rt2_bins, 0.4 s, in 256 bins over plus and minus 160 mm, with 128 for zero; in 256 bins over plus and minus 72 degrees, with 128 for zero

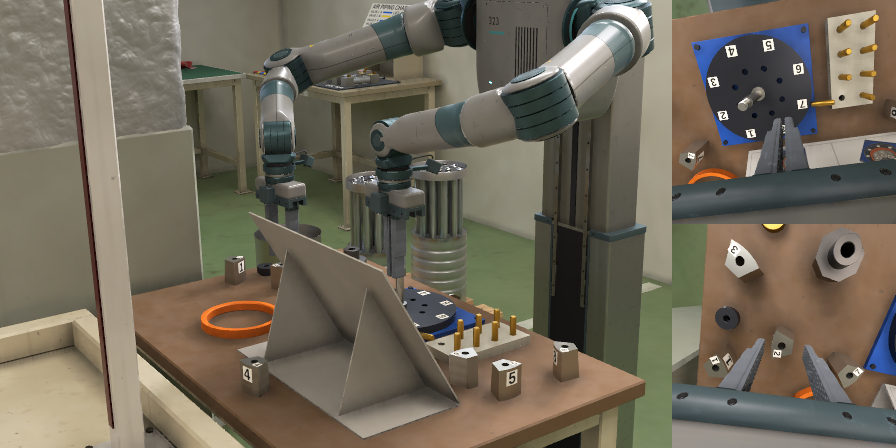R 558 -261 81, 0 0 -100, -9 100 0, 60. L 510 92 127, 0 0 -100, 0 100 0, 5. Base. Camera 1532 1496 725, -51 -81 -28, -84 54 -3

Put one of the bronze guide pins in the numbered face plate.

0 129 127 126 128 128 128 135 128 143 121 128 128 152 240 128 128 128
